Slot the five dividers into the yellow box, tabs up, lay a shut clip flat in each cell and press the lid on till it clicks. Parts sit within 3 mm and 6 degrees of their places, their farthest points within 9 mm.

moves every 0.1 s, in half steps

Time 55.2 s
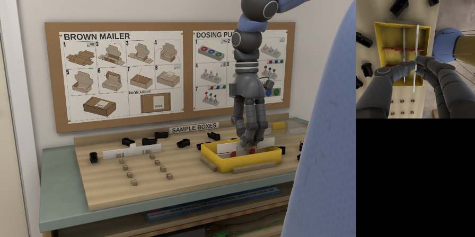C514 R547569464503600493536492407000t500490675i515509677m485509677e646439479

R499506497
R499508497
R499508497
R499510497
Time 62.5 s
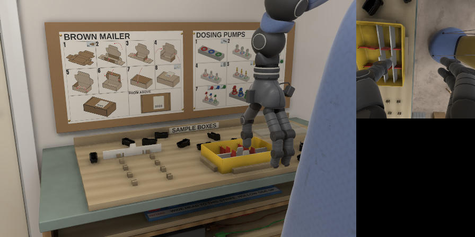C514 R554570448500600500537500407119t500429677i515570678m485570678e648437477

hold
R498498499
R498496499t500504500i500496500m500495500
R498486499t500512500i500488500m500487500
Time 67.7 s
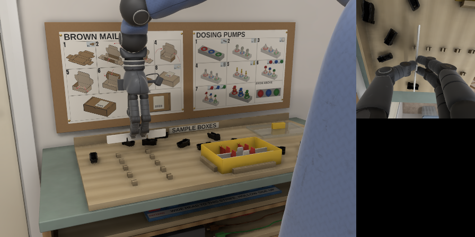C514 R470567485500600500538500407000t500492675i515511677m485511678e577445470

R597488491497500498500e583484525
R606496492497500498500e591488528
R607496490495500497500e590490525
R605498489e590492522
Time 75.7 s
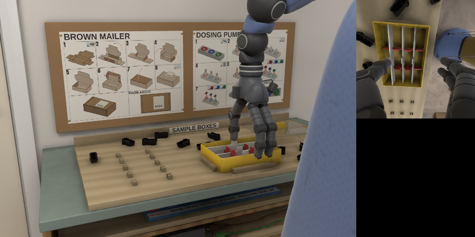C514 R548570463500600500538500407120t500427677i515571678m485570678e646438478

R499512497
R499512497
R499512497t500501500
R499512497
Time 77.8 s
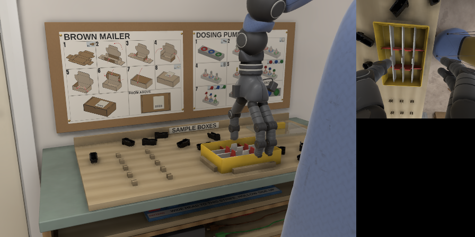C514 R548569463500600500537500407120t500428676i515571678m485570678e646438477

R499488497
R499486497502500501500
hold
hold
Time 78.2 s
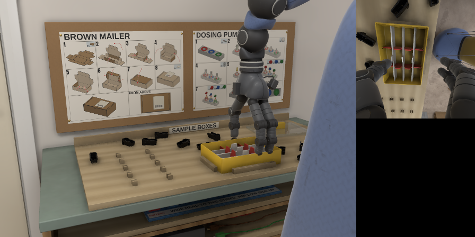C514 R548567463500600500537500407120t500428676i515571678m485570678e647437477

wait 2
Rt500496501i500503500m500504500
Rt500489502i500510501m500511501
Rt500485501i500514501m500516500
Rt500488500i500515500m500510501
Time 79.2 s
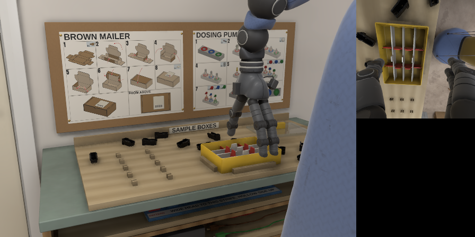C514 R548567463500600500537500407152t500410677i515590678m485589678e647437477

R502498489
R506498478
R515500460
R522502445e508496495
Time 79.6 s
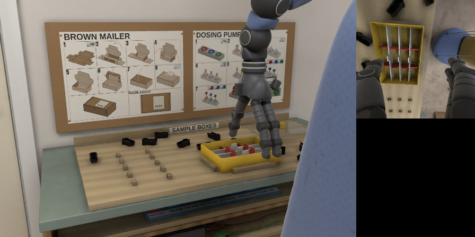C514 R549568459500600500537500407152t500408676i515590678m485590678e648437476

R522502441e506494494
R520502444e505496496
R513506459e503504502
R507510476498500499500
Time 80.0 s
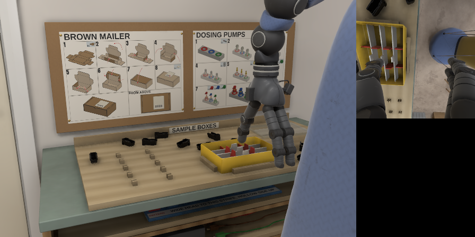C514 R553569449499600501537501407152t500408676i515590678m485590678e648435475

hold
hold
hold
hold
R499500497
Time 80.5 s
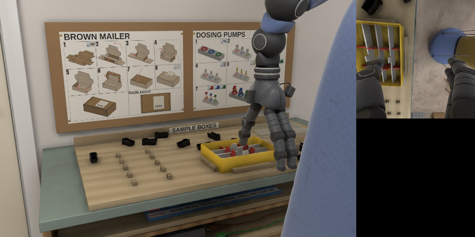C514 R554570447500600500537500407152t500408676i515590678m485590678e647435476

R499504497
R499508497
R499508497
R499508497
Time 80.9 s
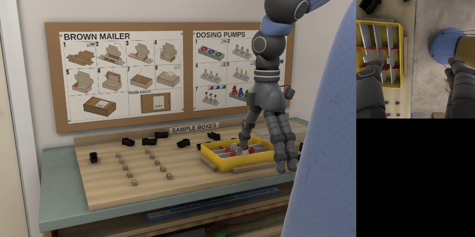C514 R554572447500600500537500407152t500408676i515590678m485590678e647436477

R499508497
R498508496
R498508496
R500504496
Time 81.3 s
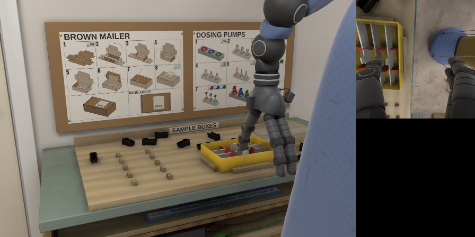C514 R554573447500600500537500407152t500408676i515590678m485590678e645438478

R501500494
R501498491
R501498491
R501498491
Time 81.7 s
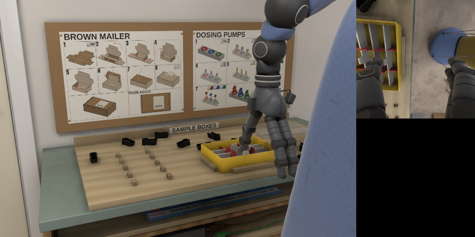C514 R554574446500600500537500407152t500408676i515590678m485590678e645438478

hold
hold
hold
R498496499
R499492502
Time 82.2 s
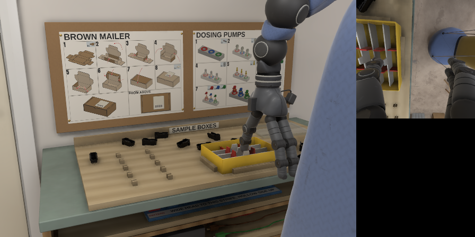C514 R554574446500600500537500407152t500408676i515590678m485590678e645438478

R499486502
R497478501
R494474506e513488487
R491474518
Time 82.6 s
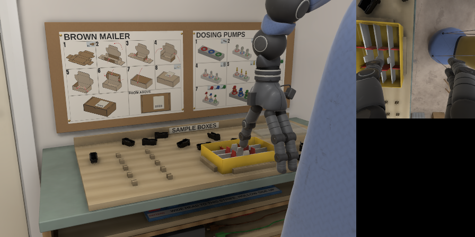C514 R554570447500600500537500407152t500408676i515590678m485590678e647436476

R480478549
R467486576e496510510
R460494593e487512513
R459496590e483514513
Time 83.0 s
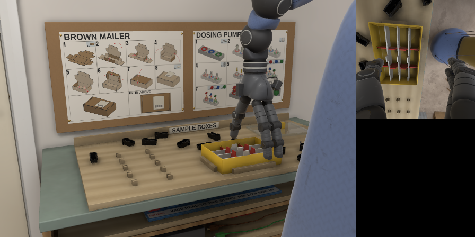C514 R549568459500600499537499407152t500408676i515590678m485590678e647436477

R468498567e487512511
R481498542
R491496518
hold
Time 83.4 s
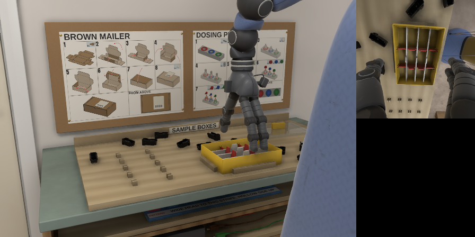C514 R544567472500600499537499407152t500408676i515590678m485590678e644438478

hold
hold
R505500484
R511500467
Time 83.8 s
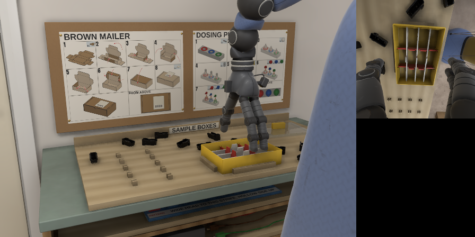C514 R544568471500600500537500407152t500408676i515590678m485590678e644438478

R524500437
R533500415e520492491
R540502405e519488488
R537502410500498500500e515492491
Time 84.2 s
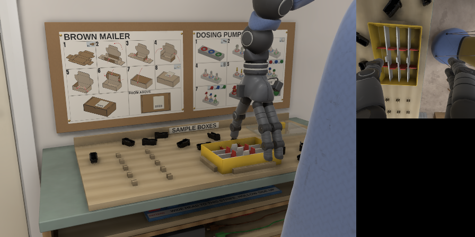C514 R551568456500600501537501407152t500408676i515590678m485590678e647436476

R526506434e510500499
R514510462e504506505
R505506484
R501502494
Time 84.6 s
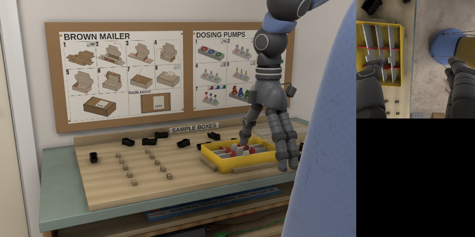C514 R554570447500600501538501408152t500408676i515590678m485590678e648435475

hold
hold
hold
R497504498
R497508498
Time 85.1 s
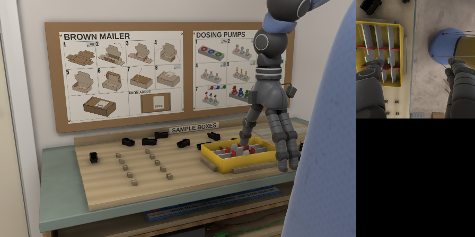C514 R554570446500600500538500408152t500408676i515590678m485590678e647436476

R498508496
R498506496498500499500
R498508496
R499508497
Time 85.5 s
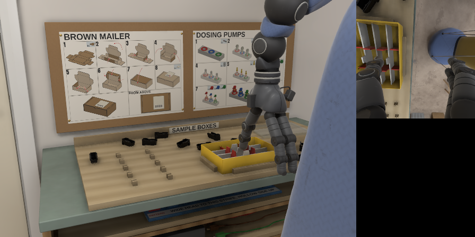C514 R554573446500600499538499408152t500408676i515590678m485590678e646437477

R500508496
R499506494
R500502493
R501498491
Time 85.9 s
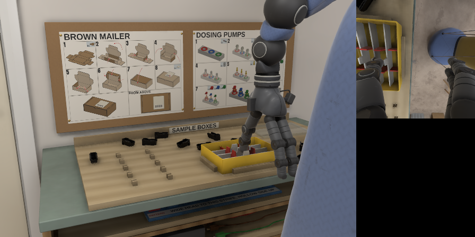C514 R554574446500600499538499408152t500408676i515590678m485590678e645438478

R501496491
R501498494
R500498496
hold
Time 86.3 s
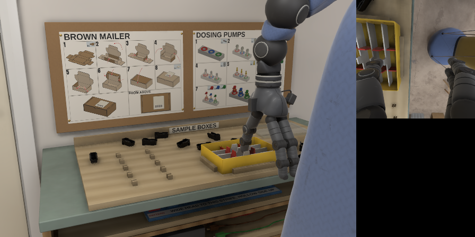C514 R555574445500600499538499408152t500407676i515590678m485590678e645438478

hold
R498496499
R498492499t500501501
R498484499
R498478499
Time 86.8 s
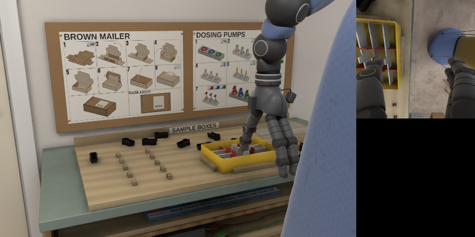C514 R554573445500600499538499408152t500408677i515590678m485590678e646437477

R496474507e513490489
R490474520e513490489
R477478549e508500498
R467486576e499510509
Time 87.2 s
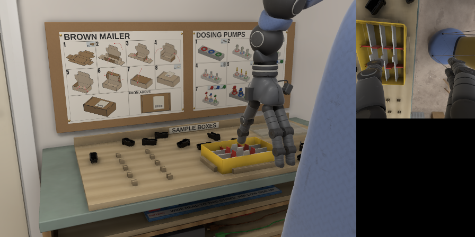C514 R552568450500600499538499408152t500408677i515590678m485590678e648435475

R460494593502500501500e489516514
R462498589e484514514
R470498568e487512511
R481498542
